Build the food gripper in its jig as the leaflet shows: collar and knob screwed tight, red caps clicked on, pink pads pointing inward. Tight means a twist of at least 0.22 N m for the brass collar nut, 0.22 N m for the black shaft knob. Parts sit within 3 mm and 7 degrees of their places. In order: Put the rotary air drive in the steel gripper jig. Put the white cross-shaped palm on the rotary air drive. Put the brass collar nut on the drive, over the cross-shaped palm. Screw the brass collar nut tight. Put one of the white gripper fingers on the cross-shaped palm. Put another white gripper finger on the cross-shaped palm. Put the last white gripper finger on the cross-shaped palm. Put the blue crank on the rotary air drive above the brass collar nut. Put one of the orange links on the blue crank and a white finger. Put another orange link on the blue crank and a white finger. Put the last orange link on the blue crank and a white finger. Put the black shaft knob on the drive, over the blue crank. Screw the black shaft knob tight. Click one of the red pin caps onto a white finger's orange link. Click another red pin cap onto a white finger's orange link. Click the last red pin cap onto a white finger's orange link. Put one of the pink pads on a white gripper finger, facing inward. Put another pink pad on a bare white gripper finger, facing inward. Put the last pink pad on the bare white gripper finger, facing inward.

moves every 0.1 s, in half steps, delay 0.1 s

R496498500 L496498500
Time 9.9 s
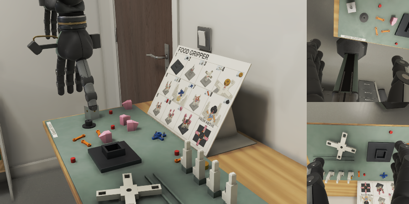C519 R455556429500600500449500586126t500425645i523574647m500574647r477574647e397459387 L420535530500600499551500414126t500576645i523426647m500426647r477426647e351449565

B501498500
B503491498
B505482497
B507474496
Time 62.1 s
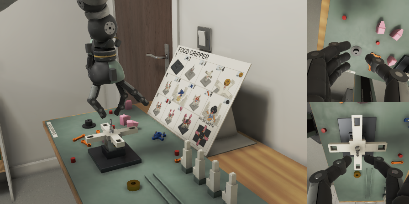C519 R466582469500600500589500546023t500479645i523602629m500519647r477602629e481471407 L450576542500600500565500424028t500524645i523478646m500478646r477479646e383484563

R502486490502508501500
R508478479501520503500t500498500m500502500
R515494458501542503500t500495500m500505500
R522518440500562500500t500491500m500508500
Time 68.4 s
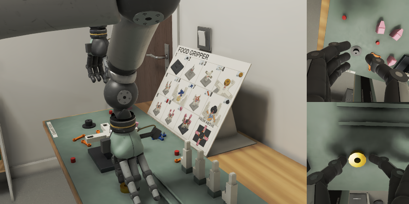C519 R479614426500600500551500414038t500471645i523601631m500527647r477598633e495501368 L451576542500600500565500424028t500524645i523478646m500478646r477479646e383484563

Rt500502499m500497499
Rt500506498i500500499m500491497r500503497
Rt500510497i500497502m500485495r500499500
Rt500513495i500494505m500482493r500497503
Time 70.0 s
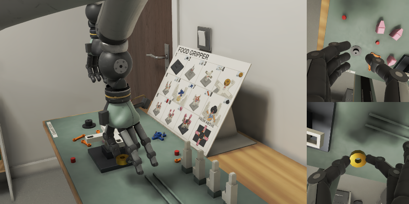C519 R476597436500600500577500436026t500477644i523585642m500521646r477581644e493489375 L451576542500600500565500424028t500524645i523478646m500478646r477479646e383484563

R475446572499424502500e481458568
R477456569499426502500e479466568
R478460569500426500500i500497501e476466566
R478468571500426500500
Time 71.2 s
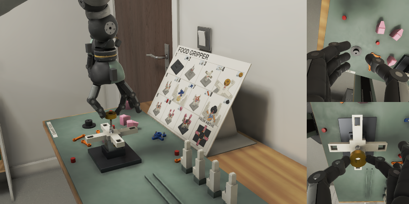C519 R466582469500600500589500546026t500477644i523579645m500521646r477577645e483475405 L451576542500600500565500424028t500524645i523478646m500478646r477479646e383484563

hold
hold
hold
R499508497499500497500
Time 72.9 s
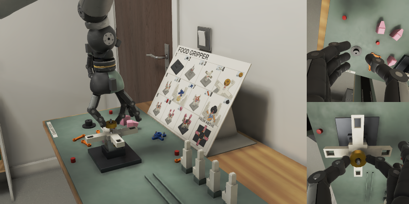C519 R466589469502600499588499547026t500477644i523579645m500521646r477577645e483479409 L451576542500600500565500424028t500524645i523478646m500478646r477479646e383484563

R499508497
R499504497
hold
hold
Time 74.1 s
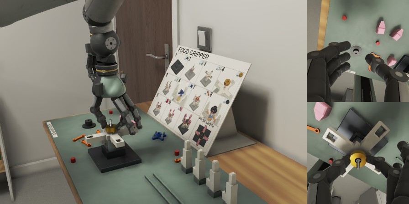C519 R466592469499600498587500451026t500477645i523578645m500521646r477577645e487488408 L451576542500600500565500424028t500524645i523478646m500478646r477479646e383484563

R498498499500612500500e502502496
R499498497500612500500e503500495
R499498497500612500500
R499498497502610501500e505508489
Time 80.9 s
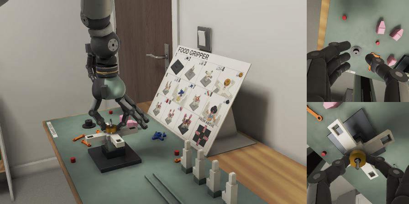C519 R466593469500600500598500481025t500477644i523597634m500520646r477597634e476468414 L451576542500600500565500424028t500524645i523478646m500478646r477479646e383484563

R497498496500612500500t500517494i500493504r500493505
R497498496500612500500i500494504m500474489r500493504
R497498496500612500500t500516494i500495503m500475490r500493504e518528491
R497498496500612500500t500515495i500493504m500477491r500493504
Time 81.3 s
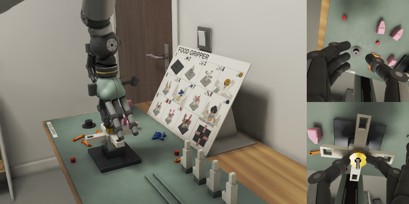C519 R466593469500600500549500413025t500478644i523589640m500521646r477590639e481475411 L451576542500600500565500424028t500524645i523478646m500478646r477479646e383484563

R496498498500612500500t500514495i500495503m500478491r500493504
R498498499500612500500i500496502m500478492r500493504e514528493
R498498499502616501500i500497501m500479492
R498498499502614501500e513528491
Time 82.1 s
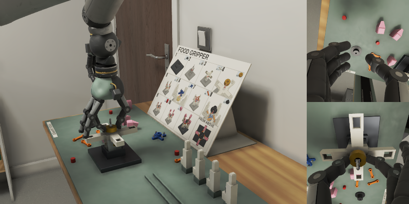C519 R466593469500600501406500466026t500477645i523580644m500521646r477579645e487486407 L451576542500600500565500424028t500524645i523478646m500478646r477479646e383484563

R498498499500614500500
R499498497500612500500t500513496m500481493
R499498497502614501500e507520494
R499498497502614501500e504512497
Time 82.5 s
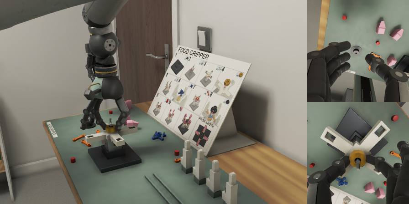C519 R466593469500600500412500548026t500477645i523578645m500521646r477579645e489491406 L450576542500600500565500424028t500524645i523478646m500478646r477479646e383484563

R498498499499610502500t500512496e498494504
R498498499499588502500e495488506
R500498500500566500500
R499498497502534501500
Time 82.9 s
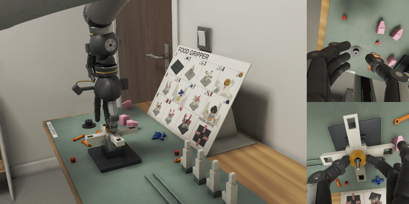C519 R466593469500600500473500596026t500477645i523577645m500521646r477579645e489490407 L451576542500600500565500424028t500524645i523478646m500478646r477479646e383484563

hold
hold
R498498499501500498500
hold
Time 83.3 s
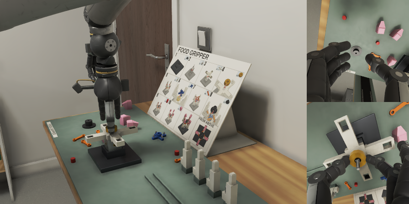C519 R466593469499600500487499599026t500477645i523577645m500521646r477579645e489491406 L451576542500600500565500424028t500524645i523478646m500478646r477479646e383484563

hold
R501498498500502500500t500509497m500486495
R501498498500506500500t500503499m500495499
R499496497500502500500t500499500m500501500
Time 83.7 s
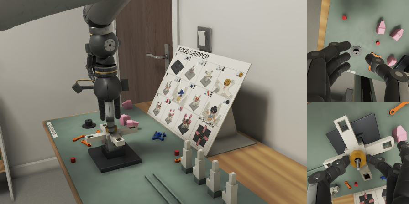C519 R466593469500600500488500599026t500477645i523577645m500521646r477579645e489491406 L450576542500600500565500424028t500524645i523478646m500478646r477479646e383484563

R499496497502492501500
R500494496502472501500t500499500m500501500
R500494496500450500500
R497494496500422500500t500497500m500503500
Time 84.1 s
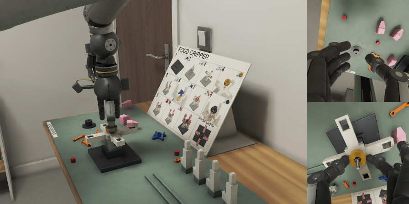C519 R466592469499600501480499598030t500475645i523577645m500523647r477579645e489491405 L451576542500600500565500424028t500524645i523478646m500478646r477479646e383484563

R497496496501396498500t500494500i500508496m500507500r500508496e489472508
R499498497501386498500t500494500i500514492m500507500r500514492
R499498497500386500500i500519488m500504500r500514492
R499498497500388500500t500499500i500515490r500512492e487474509
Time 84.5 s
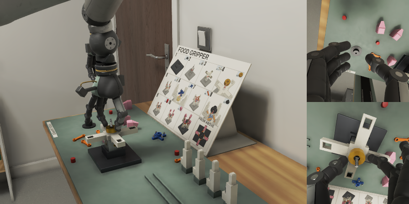C519 R466591469500600501420500561040t500470645i523583643m500528647r477585642e487486407 L451576542500600500565500424028t500524645i523478646m500478646r477479646e383484564

R500498496500386500500i500511492r500510493
R498498495500386500500i500508494
R499500497501386498500r500506495e486474511
R499500497501388498500
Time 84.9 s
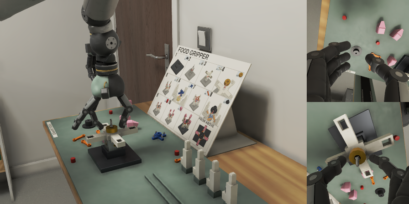C519 R466591469499600500402499479042t500469645i523599632m500529647r477598633e485480408 L451576542500600500565500424028t500524645i523478646m500478646r477479646e383484563

R499498497500388500500i500501499r500504496
R499498497500386500500e481472511
R499498497500388500500r500502498
R499498497500388500500
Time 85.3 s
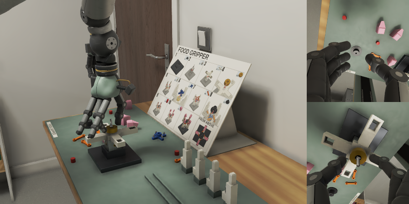C519 R466591469500600500452500412042t500469645i523602630m500529647r477600631e481474411 L451576542500600500565500424028t500524645i523478646m500478646r477479646e383484563

R499498497502388501500r500503498e481476513
R497500496502388501500r500504496
R499498497501386498500r500503497e487486509
R499498497501386498500e493494506
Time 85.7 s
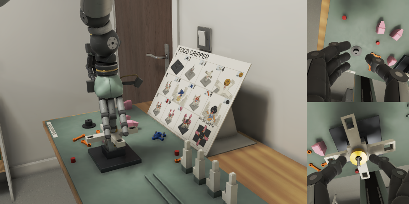C519 R466591469499600500535501406042t500469645i523603629m500529647r477601631e476468414 L451576542500600500565500424028t500524645i523478646m500478646r477479646e383484563

R500498496500386500500e503504499
R500502496500386500500
R499504497500392500500t500502500m500498500e504508502
R499504497500412500500t500505500m500495500
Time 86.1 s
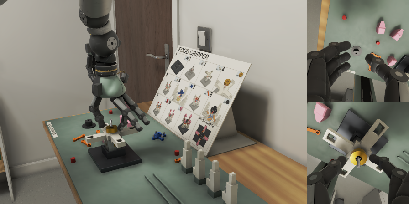C519 R466592469500600500594500467042t500469645i523603629m500529647r477603629e475467414 L451576542500600500565500424028t500524645i523478646m500478646r477479646e383484563

R501504498500436500500t500505500m500495500
R501502498500460500500t500505500m500495500
R498500499502484501500t500505500m500495500
R499498497t500504499m500495499r500499501
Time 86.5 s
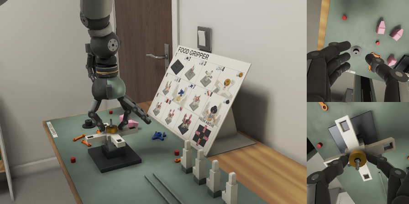C519 R466593469500600500598500518033t500473645i523603629m500524647r477603629e474467415 L451576542500600500565500424028t500524645i523478646m500478646r477479646e383484563

R500498496500508500500t500513496i500496503m500481493r500495504
R500498496500530500500t500520492i500494505m500470486r500494505
R497498496500552500500t500520492i500494505m500470486r500494505
R497498496500580500500i500494505m500472488r500494505
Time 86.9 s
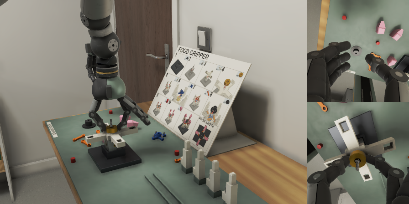C519 R466593469499600500600501509026t500477644i523600632m500520646r477600632e475468414 L451576542500600500565500424028t500524645i523478646m500478646r477479646e383484563

R499498497500602500500t500518493i500494505m500473488r500494505
R497498496500612500500i500493505m500474489r500493505
R497496496500612500500t500518494i500493504r500493504
R497496496500612500500i500493504r500493504
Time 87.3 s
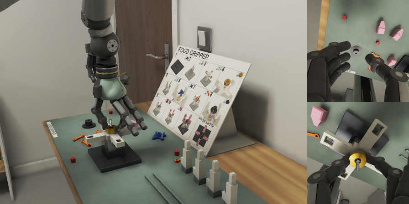C519 R466593469500600500581501441025t500477644i523593637m500520646r477593637e480473412 L451576542500600500565500424028t500524645i523478646m500478646r477479646e383484563

R497498496500612500500i500493504r500493504e514524493
R497498496500614500500t500517494i500493504m500475490r500493504
R496498498500614500500t500516494i500493504r500493504
R498498499500614500500m500476490r500494503
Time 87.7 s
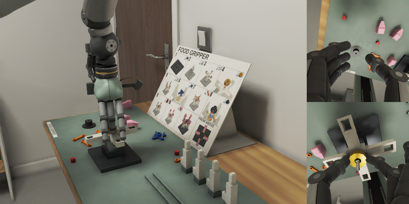C519 R466593469500600500509500400025t500478644i523585642m500521646r477585642e484479409 L451576542500600500565500424028t500524645i523478646m500478646r477479646e383484563

R498498499500612500500t500515495i500496502m500477491r500495502
R498498499500612500500t500514495e511526494
R498498499502614501500m500478491
R496498498502616501500m500478492
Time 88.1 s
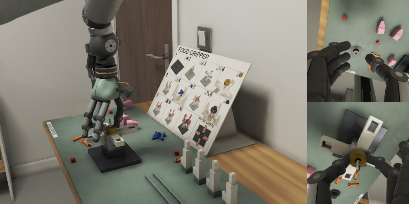C519 R466593469500600500430500428026t500478644i523579645m500521646r477578645e487485407 L451576542500600500565500424028t500524645i523478646m500478646r477479646e383484563

R496498498500614500500i500499500e508524497
R498498499500614500500
R498498499500612500500
R498498499499616502500e499502502
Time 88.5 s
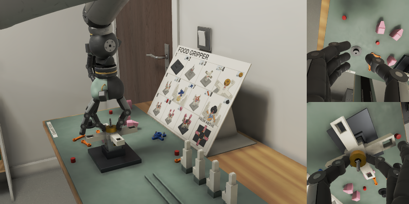C519 R466593469500600501400500506026t500478644i523578645m500521646r477577645e489491406 L451576542500600500565500424028t500524645i523478646m500478646r477479646e383484564

R498498499499614502500t500513496m500480492
R498498499500612500500t500512496m500480493e499498502
R501498498502610501500m500481493e498492499
R501498498502590501500
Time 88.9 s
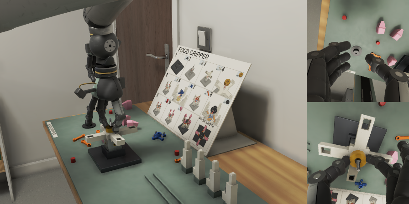C519 R465593469500600500441500581026t500478644i523578645m500521646r477577645e489492406 L450576542500600500565500424028t500524645i523478646m500478646r477479646e383484563

R501498498500566500500
R499498497500536500500t500511496
Rm500482493
R499498497
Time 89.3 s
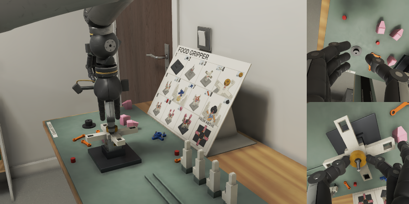C519 R466593469500600500487500599026t500478644i523578645m500521647r477577645e489493406 L451576542500600500565500424028t500524645i523478646m500478646r477479646e383484563

hold
Rt500509497m500486495
R499498497500502500500t500503499m500495499
R499498497500506500500t500499500m500501500
R499496497500502500500
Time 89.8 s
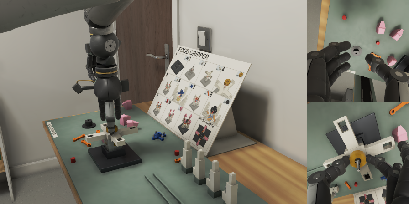C519 R466593469500600500488500599027t500477644i523578645m500521647r477577645e489493406 L450576542500600500565500424028t500524645i523478646m500478646r477479646e383484563

R499496497500492500500t500499500m500501500
R499496497500472500500m500501500
R498494495500450500500t500497500m500503500e498486499
R498494495503420499500t500494500i500508496m500506500r500508496
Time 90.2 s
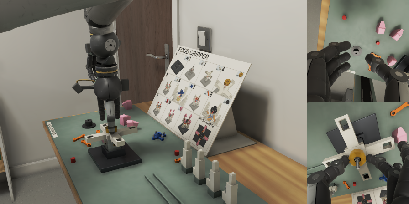C519 R466593469500600500480500598030t500475645i523578645m500523647r477577645e489493406 L451576542500600500565500424028t500524645i523478646m500478646r477479646e383484563

R499494497503398499500t500493500i500516491r500514492e491472505
R499496497500390500500t500494500i500517490r500514492
R499498497500388500500t500498500i500515490r500513492
R499500497500388500500i500511492r500510493e489476508
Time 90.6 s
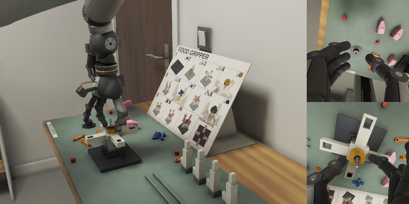C519 R466592469500600501420499561042t500469645i523590638m500528647r477588639e488487406 L451576542500600500565500424028t500524645i523478646m500478646r477479646e383484563

R499498497501388498500t500501500i500508494r500508494
R499498497501386498500r500507495e483468512
R499500497500388500500t500501500r500505496
R499498497500386500500r500503497
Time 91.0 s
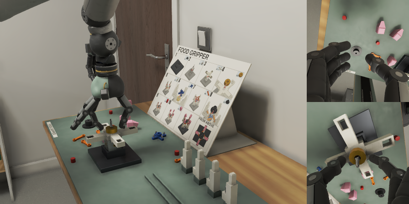C519 R466592469500600500402500480043t500468645i523602630m500529647r477599632e485481408 L451576542500600500565500424028t500524645i523478646m500478646r477479646e383484563

R499498497500386500500
R499498497501386498500r500503497e483474512
R500498496501388498500r500504496
R498498495500388500500r500504496e481474513
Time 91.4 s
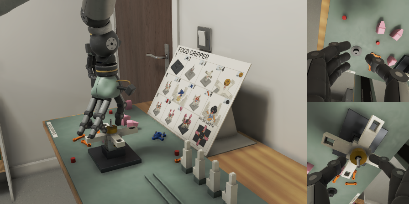C519 R466592469500600500453500412042t500469645i523602629m500529647r477599633e481475411 L451576542500600500565500424028t500524645i523478646m500478646r477479646e383484563

R497500496500386500500r500504496
R499500497500386500500r500504496
R499498497500388500500r500504496e478476514
R499498497500388500500e490490506
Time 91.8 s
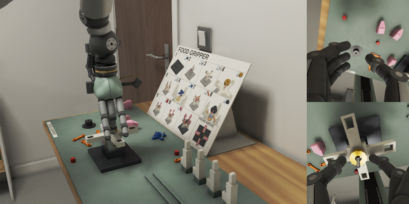C519 R466592469500600500536500407042t500469645i523602630m500529647r477599633e477469413 L450576542500600500565500424028t500524645i523478646m500478646r477479646e383484563

R499498497502386501500e500500500
R499502497502386501500e504506500
R502502496500390500500t500502500m500498500r500504496
R502504496500410500500t500505500m500494500
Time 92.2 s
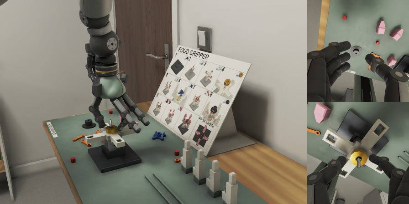C519 R466592469500600501594501466042t500469645i523602630m500529647r477598633e476468414 L451576542500600500565500424028t500524645i523478646m500478646r477479646e383484563

R501504498501436498500
R499502497501462498500t500505500m500494500
R499498497500484500500t500505500m500495500
R499498497500498500500t500505500
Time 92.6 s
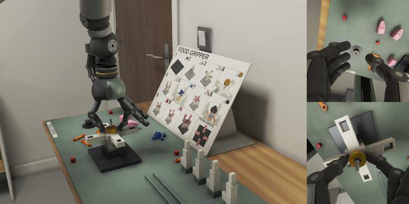C519 R466593469500600500599500517032t500473645i523602630m500523647r477598633e473466416 L450576542500600500565500424028t500524645i523478646m500478646r477479646e383484563

R499500497500508500500t500502499m500495498r500504496
R499500497500528500500t500509497i500498502m500484494r500502498
R499498497500552500500t500515494i500495505m500475489r500499501
R497498496502580501500t500516494i500492506m500475489r500496503
